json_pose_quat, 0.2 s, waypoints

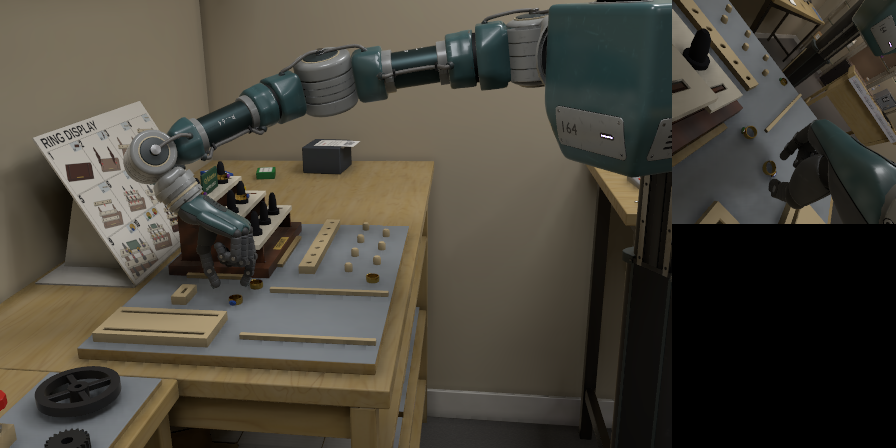R 564 -242 59, 4 13 -99, -95 32 0, 17, tips 15 24 125, 15 69 126, 7 43 74, -10 40 66, -21 39 59. Base. Camera 782 802 478, -34 -89 -30, -93 37 -4
{"arm": {"position": [0.564, -0.242, 0.059], "rotation": [0.056, -0.580, 0.812, 0.041], "gripper": 0.017, "thumb": [0.015, 0.024, 0.125], "index": [0.015, 0.069, 0.126], "middle": [0.007, 0.043, 0.074], "ring": [-0.010, 0.040, 0.066], "little": [-0.021, 0.039, 0.059]}, "base": [0.000, 0.000, 0.000]}

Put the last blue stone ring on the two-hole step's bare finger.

{"arm": {"position": [0.558, -0.239, 0.041], "rotation": [0.057, -0.576, 0.814, 0.042], "middle": [0.006, 0.044, 0.074], "ring": [-0.010, 0.040, 0.065], "little": [-0.020, 0.039, 0.059]}}
